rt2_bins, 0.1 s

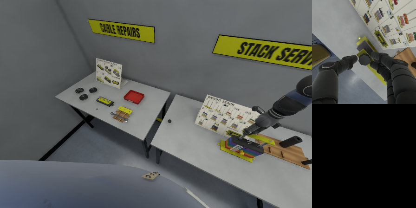R 647 -367 287, -1 1 -100, 72 -69 -1, 36, tips 0 -30 177, 15 28 178, -15 28 178. Base. Camera 127 25 887, 59 29 -75, 43 -90 -1

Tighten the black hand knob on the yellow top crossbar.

0 128 128 128 128 128 116 241 128 129 128 128 127 128 128 127 128 128 128 128
